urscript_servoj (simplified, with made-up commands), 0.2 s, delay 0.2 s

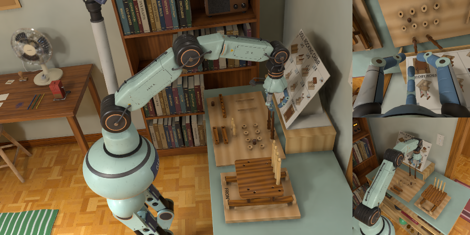R joints -11 48 58 -1 70 -41, 635 122 233, -1 0 -100, 62 79 -1, 29, tips 0 -22 147, 20 11 146, -20 11 146. Torso joints 320. Base. Camera 379 -1042 1165, -11 77 -63, 99 2 -15
servoj([-0.1899, 0.8364, 1.0182, -0.0120, 1.2272, -0.7099])
rq_move(203)
set_thumb([0.000, -0.022, 0.147])
set_index([0.020, 0.011, 0.146])
set_middle([-0.020, 0.011, 0.146])
set_torso([0.320])
set_base([0.000, 0.000, 0.0000])

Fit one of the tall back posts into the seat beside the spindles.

servoj([-0.2077, 0.8706, 1.0274, -0.0073, 1.1791, -0.7017])
set_thumb([0.000, -0.022, 0.146])
set_middle([-0.020, 0.012, 0.146])
